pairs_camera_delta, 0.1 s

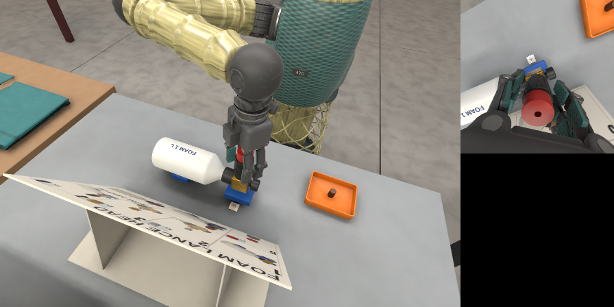R 31 24 557, -4 65 76, 47 68 -56, 57. Camera 563, 4 -65 -76

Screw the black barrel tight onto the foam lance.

position x=+0 y=+0 z=+0 rotation rx=+0.9 ry=-17.2 rz=-20.2
